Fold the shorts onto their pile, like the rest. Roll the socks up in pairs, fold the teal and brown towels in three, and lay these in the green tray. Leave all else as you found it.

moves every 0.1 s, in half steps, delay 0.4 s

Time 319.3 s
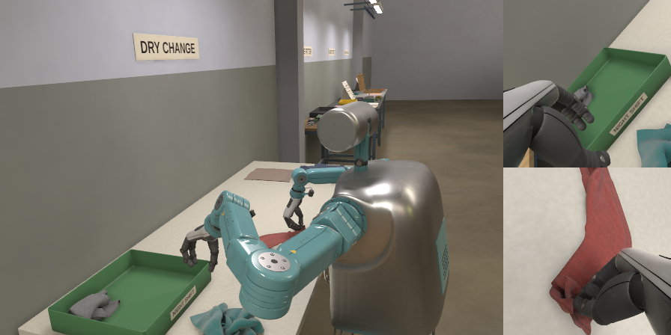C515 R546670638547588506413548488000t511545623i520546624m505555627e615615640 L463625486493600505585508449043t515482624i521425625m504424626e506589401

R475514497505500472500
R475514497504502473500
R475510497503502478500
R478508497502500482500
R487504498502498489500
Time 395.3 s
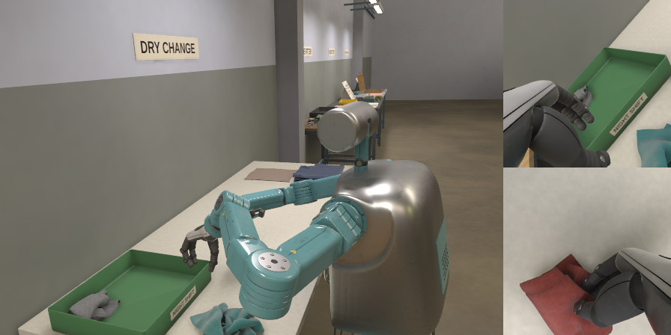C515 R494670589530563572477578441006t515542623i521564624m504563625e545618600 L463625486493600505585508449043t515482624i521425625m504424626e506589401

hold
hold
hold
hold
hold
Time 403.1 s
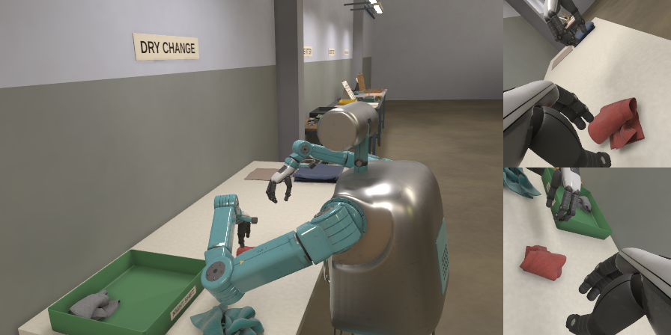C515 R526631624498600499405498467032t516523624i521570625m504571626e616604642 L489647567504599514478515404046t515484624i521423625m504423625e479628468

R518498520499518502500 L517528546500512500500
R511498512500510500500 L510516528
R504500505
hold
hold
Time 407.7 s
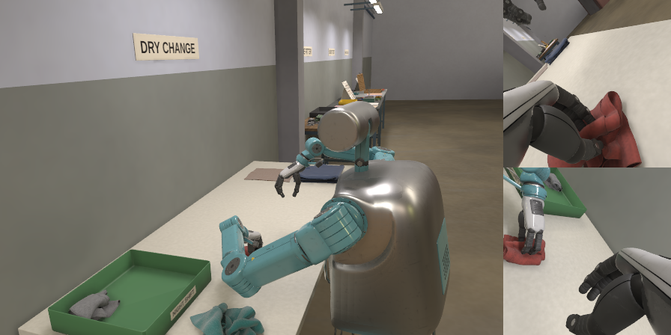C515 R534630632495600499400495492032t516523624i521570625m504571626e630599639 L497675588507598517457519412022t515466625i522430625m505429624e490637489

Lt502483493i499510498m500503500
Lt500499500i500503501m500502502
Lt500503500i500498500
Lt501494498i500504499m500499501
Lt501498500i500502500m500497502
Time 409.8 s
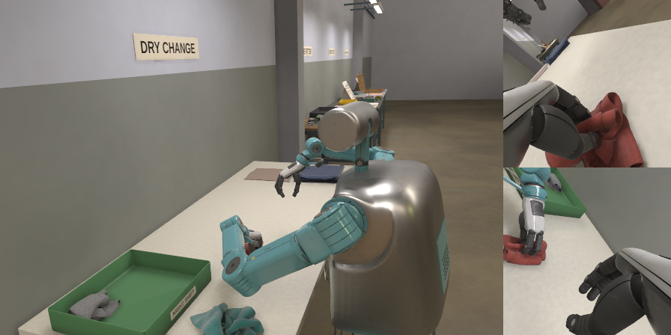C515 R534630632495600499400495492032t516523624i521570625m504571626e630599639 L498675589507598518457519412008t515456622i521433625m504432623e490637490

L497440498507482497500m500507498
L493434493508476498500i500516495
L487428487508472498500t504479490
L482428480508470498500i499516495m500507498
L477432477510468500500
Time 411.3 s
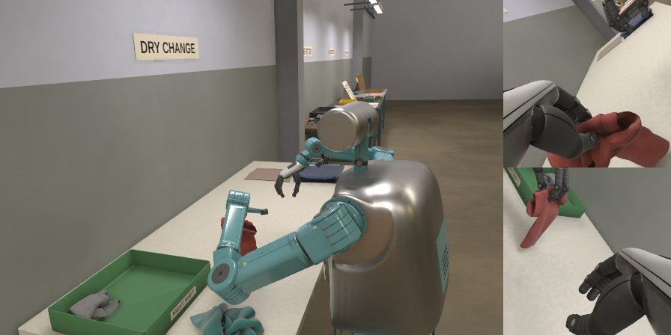C515 R534630633495600499400495492032t516523624i521570625m504571626e630599639 L485638578495594533512534407007t513455622i521435625m504433625e482632474

L463488470503482502500i500516495
L478494483
L493498495500496500500
Lm501509497
hold
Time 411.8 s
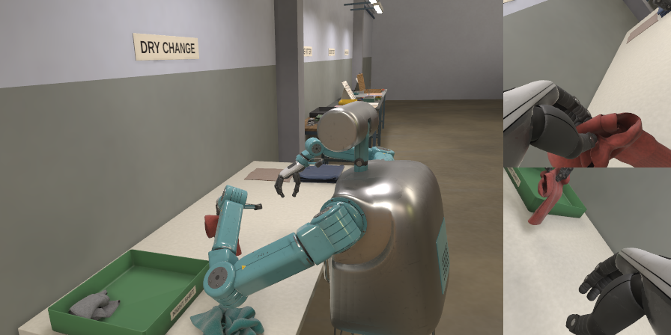C515 R534630633495600499400495492032t516523624i521570625m504571626e630599639 L471629567485593534533538414006t512455622i520435625m504433625e481630467

hold
hold
hold
hold
hold
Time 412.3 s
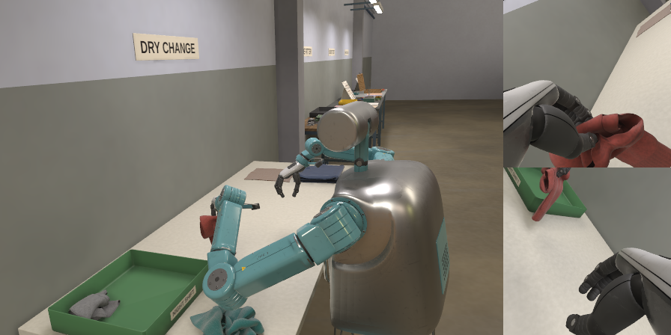C515 R534630633495600499400495492032t516523624i521570625m504571626e630599639 L468628565483592534538538416006t512455622i522435625m504432625e481630465

hold
hold
hold
hold
hold
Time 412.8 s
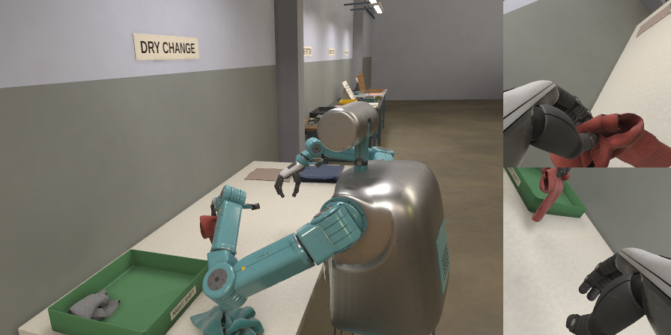C515 R534630633495600499400495492032t516523624i521570625m504571626e630599640 L469628565482592534538538416006t512455622i522435625m505432625e481630465

L495482494501496498500e492486497
L490462486503490499500
L487452484503486499500
L485454483503486499500
L479458481503484499500
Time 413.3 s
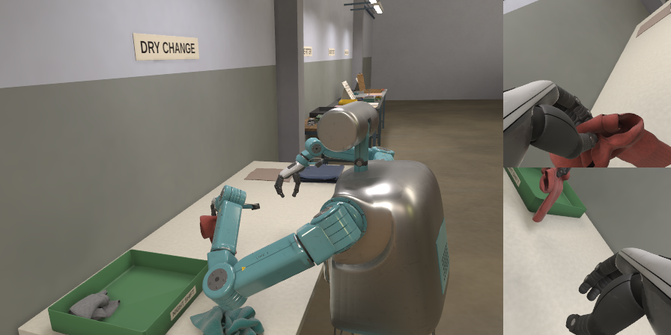C515 R534630633495600499400495492032t516523624i521570625m504571626e630599640 L469628565483592534538538416006t512455622i522435625m505432625e481630465

L475468476502482501500
L470480472502480501500
L464492471502478501500
L455500467500476500500
L446502463500474500500
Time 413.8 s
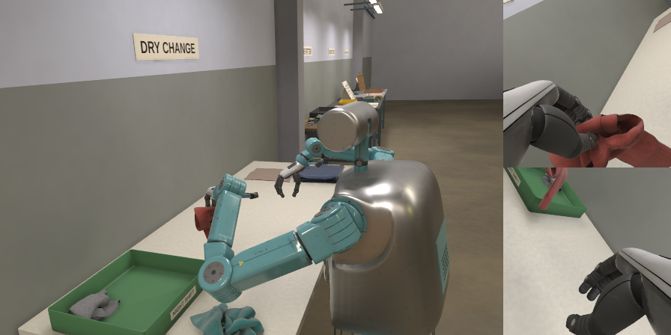C515 R534630633495600499400495492032t516523624i521570625m504571626e630599640 L465618560479592534547540421006t512455622i522435625m505432625e478625465

L438500460500474500500
L434500462500472500500
L432500468500470500500
L435502475499472502500
L439508483499476502500
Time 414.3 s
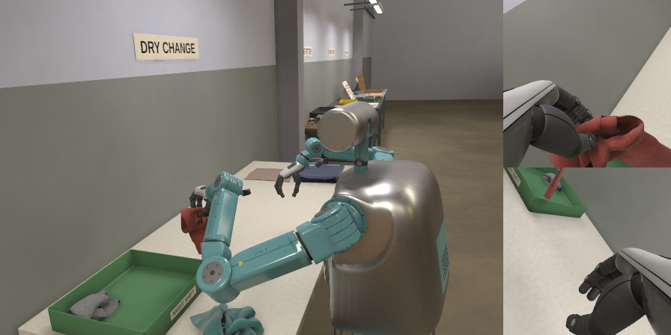C515 R534630633495600499400495492032t516523624i521570625m504571626e630599640 L454615552472591530562541433006t511455622i522435625m505432625e477623462

L445518489501478503500
L447536495502482501500
L450554499502484501500
L448568501501484503500e509520501
L449572504501484503500
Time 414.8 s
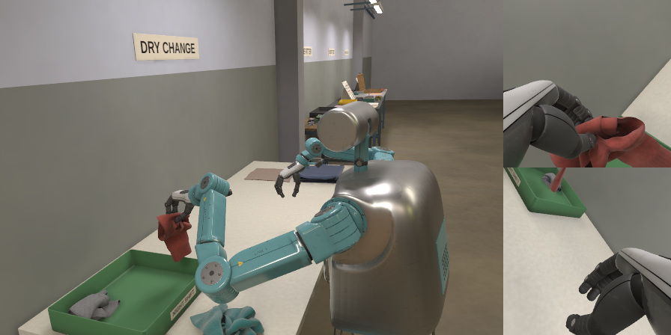C515 R534630633495600499400495492032t516523624i521570625m504571626e630599639 L436616544466591522577540450006t510455622i522436625m505432625e477622460

L448568508501486503500
L448560515502488501500
L446552519502492501500
L445546520
L442540521
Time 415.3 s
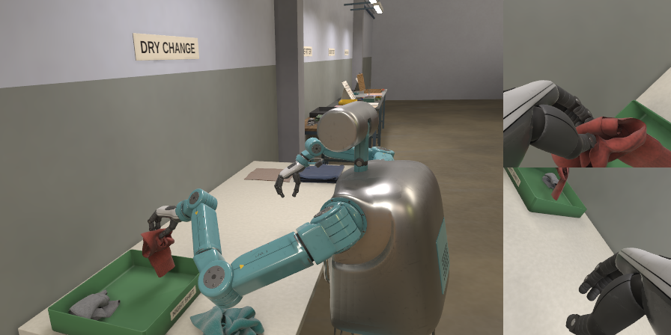C515 R534630633495600499400495492032t516523624i521570625m504571626e630599640 L422630543462591517583542463006t510455622i522436625m505432625e479627462

L440536524
L436530526
L433526527501500503500
L434520525
L443520524502500504500
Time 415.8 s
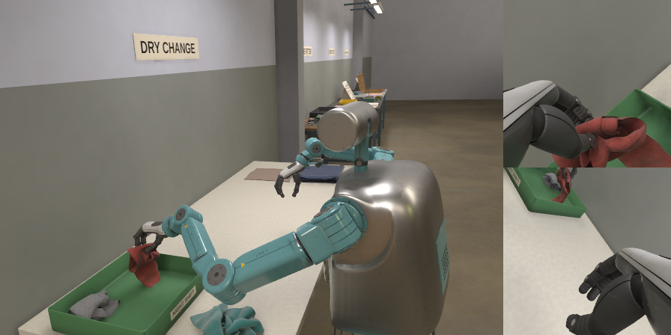C515 R534630633495600499400495492032t516523624i521570625m504571626e630599640 L407644548461591515585542468006t510455622i522436625m505432625e480629470

L461528517
L480540508502500504500
L491548503502500504500
L496554502502500504500
L504552501502500504500
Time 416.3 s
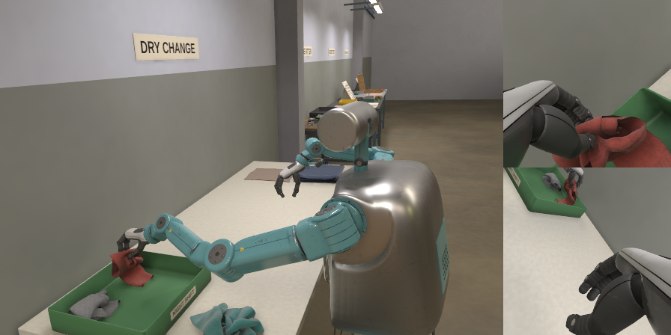C515 R534630633495600499400495492032t516523624i521570625m504571626e630599640 L392651554460591515585542468006t510455622i522436625m505432625e480622486

L513546499501500506500
L519540494501500506500
L522532493502500504500
L515520496
hold
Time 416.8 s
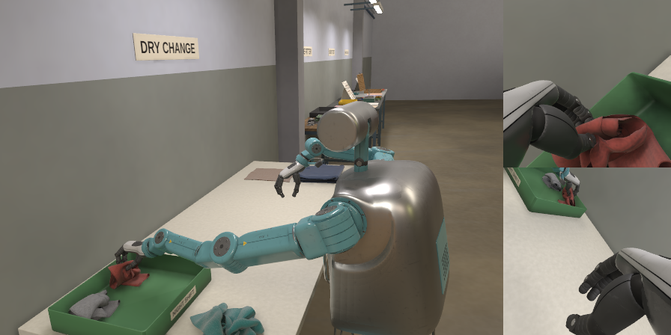C515 R534630633495600499400495492032t516523624i521570625m504571626e630599640 L388664556457589516583546469006t510455622i522436625m505432625e483622493

hold
hold
hold
hold
hold
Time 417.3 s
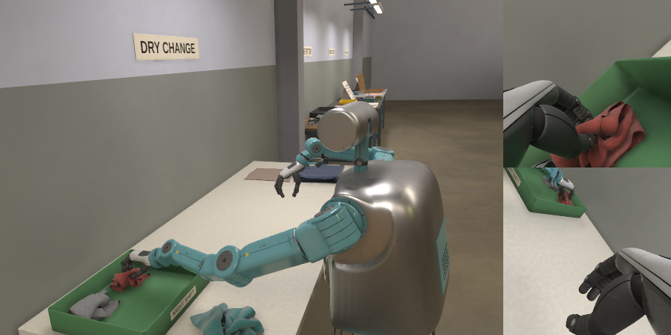C515 R534630633495600499400495492032t516523624i521570625m504571626e630599640 L391671554455587517582548469006t510455622i522436625m505432625e485630488

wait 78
Lt508479490
L500500500t507491496i499508497m499505498
L501498498t505512501i499497500m499498499
L504496498t505525502i499489501m500493500
L506498499t504526502i500488501m500492501
Lt502519501i500490501
L504500498t501507500i500497500m500498500
L504500498t500501500e496500488
L504500498t500499500i500501500
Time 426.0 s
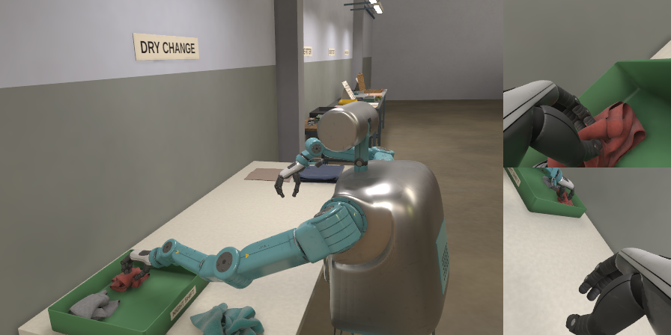C515 R534630633495600499400495492032t516523624i521570625m504571626e630599640 L392670554455588517582548469027t514471624i521430625m504428625e485630488

L504500498
L506502499
L506500499
hold
hold
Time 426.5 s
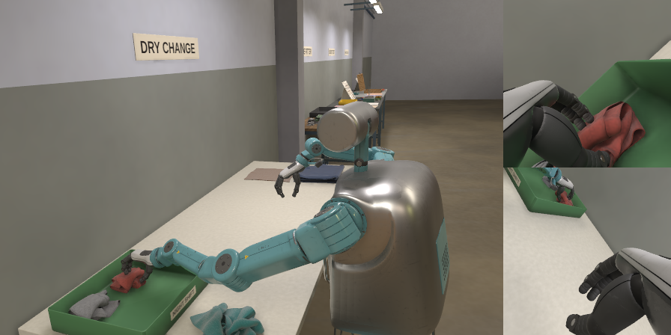C515 R534630633495600499400495492032t516523624i521570625m504571626e630599640 L393670554455587517582548469043t515482624i521424625m504425625e484631485

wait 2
L511484495
L523468491
L527456489
L527452489499500497500
L522442489497500493500
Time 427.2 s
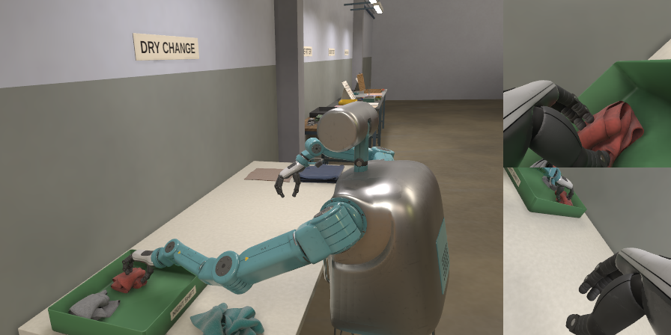C515 R534630633495600499400495492032t516523624i521570625m504571626e630599640 L394670554455588517582548469042t516482624i521424626m504424625e484632484

L522436486496500492500
L520432485496500492500
L521436480497500491500
L523444474497502491500e485476468
L527454468496506492500
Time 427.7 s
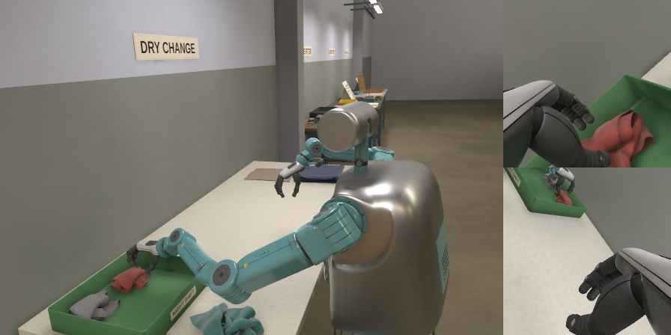C515 R534630633495600499400495492032t516523624i521570625m504571626e630599640 L400659551456588517583547469042t516482624i521424626m504424625e483633475

L531460458496510492500
L535464449496510492500
L536464437497510491500
L537466428497510491500
L538468420496512492500
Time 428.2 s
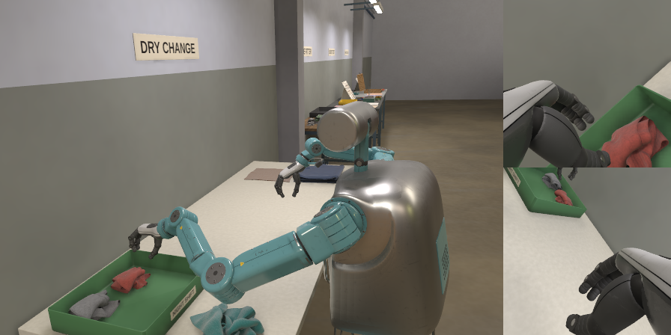C515 R534630633495600499400495492032t516523624i521570625m504571626e630599639 L407643545463592514585540466042t516482624i521424626m504424625e479627467

L540472413494512491500
L541474409495510489500e518468406
L540478406497510491500
L540482406497512491500
L540486406495512489500
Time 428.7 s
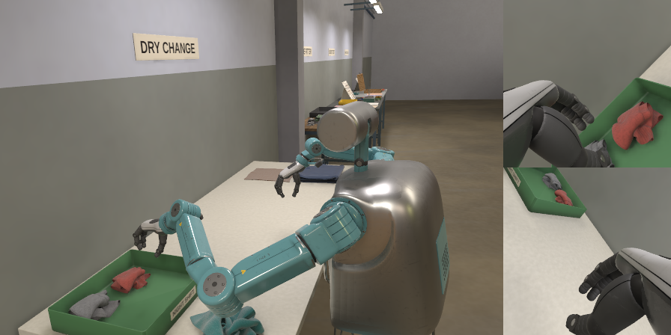C515 R534630633495600499400495492032t516523624i521570625m504571626e630599639 L417634528471595514584533456042t516482624i521424626m504424625e479624448

L539490411495512489500
L537496414496512492500
L536500416497514493500
L537500418496516495500
L536498423496516495500e581354439
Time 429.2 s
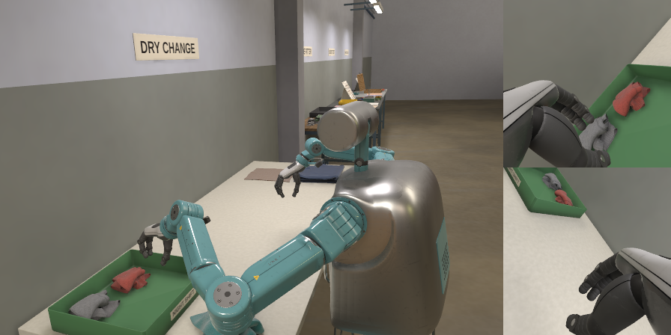C515 R534630633495600499400495492032t516523624i521570625m504571626e630599639 L428628503479597513581524446042t516482624i521424626m504424625e487615423

L535498424496514495500e578366464
L532498425496514495500
L530498424498514496500
L531498427498512496500
L530500431498512496500
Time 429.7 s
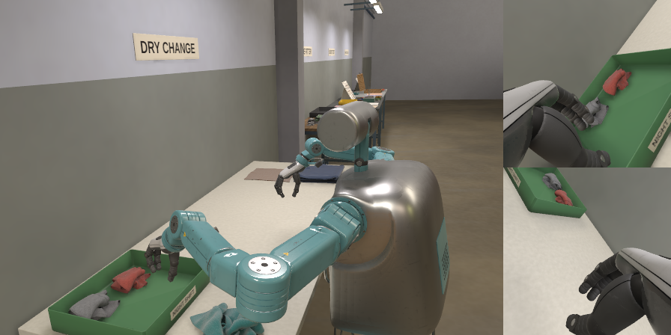C515 R534630632495600499400495492032t516523624i521570625m504571626e630599639 L439628481486598511574518435042t516482624i521424626m504424625e505588401

L529502437496514495500
L525502439496514495500
L525500442496512495500
L525500447498510496500
L521500451497510498500
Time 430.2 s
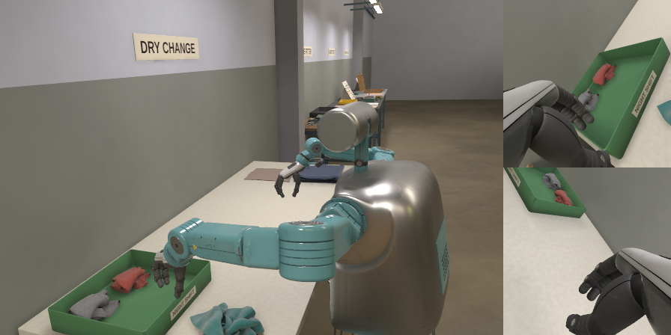C515 R534630633495600499400495492032t516523624i521570625m504571626e630599640 L447627462490599510566514426042t516482624i521424626m504424625e523572396

L518500456497508498500
L511500474
L504500491498502499500
hold
hold
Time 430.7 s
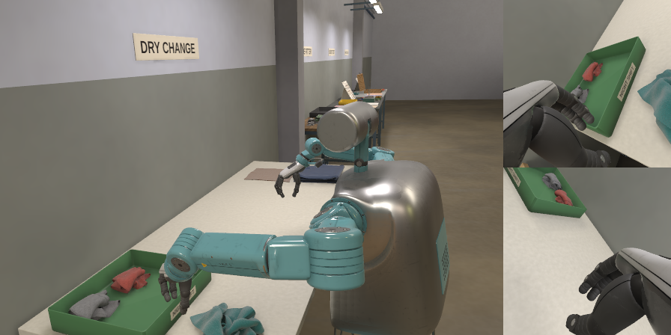C515 R534630633495600499400495492032t516523624i521570625m504571626e630599640 L453628448494599509559511420042t516482624i521424626m504424625e533574393

hold
hold
L496504519500508500500t500505500i500495500m500494500
L494506540498516499500t500506500i500494500
L495508553498522499500
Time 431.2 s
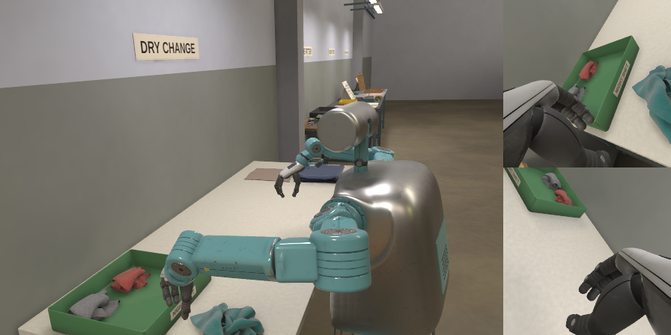C515 R534630633495600499400495492032t516523624i521570625m504571626e630599640 L455628443495600507556509418042t516482624i521424626m504424625e535574392

L495510557498524499500
L494514561500526500500
L495518564498528499500
L496522570498532499500
L497524571498532499500
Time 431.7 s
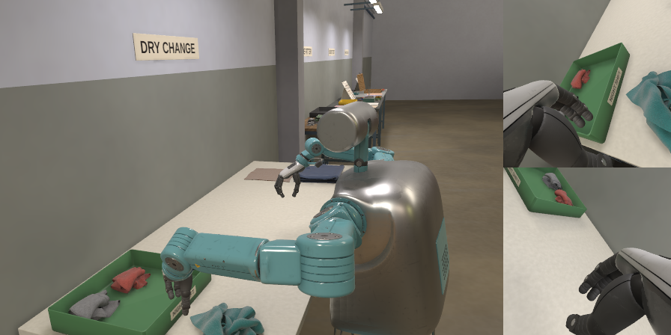C515 R534630633495600499400495492032t516523624i521570625m504571626e630599640 L454629452496600507546508411053t515487624i521419626m504419625e529576393

L496528570498534499500
L497530571500534500500
L497534571499534502500
L499536572497532501500
L500540575497532501500
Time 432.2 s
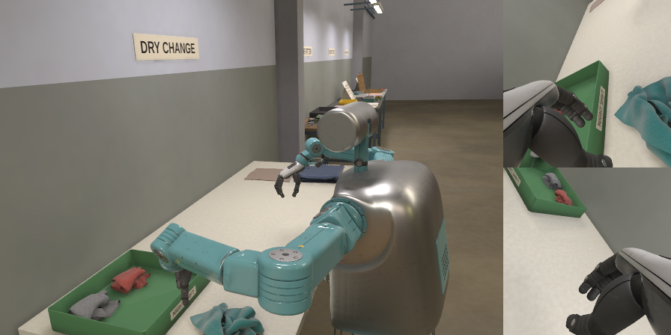C515 R534630633495600499400495492032t516523624i521570625m504571626e630599640 L453634470499600506520506402054t515488624i521419626m504419625e513585397

L501542576497530501500
L505548571497528501500
L505552564497526501500
L503554548497526501500
L502552533499524502500
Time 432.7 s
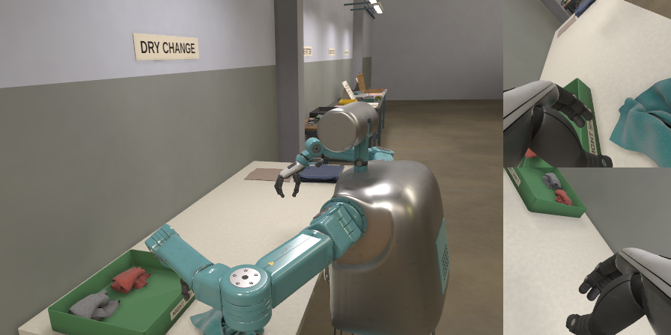C515 R534630633495600499400495492032t516523624i521570625m504571626e630599640 L453644489501600504489504401054t515488624i521419626m504419625e495601409

L501552516499516502500
L499554504
L500550500
L500544500e503508502
L500528500
